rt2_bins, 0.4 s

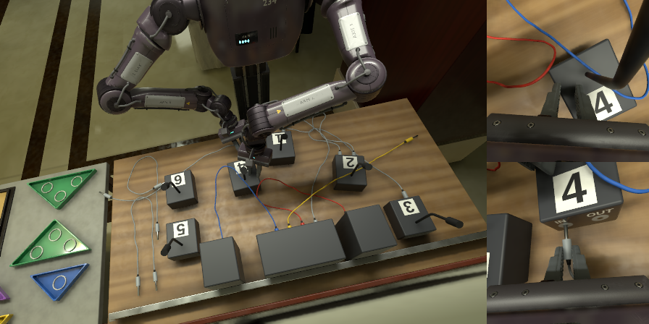R 256 -102 38, 50 24 -83, 0 -96 -27, 13. L 377 -83 78, 23 -13 -96, -49 -87 0, 21. Base. Camera 803 -125 976, -47 1 -88, 19 98 -9

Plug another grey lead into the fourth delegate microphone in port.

0 151 128 128 128 128 128 254 125 127 128 128 128 128 204 128 128 128
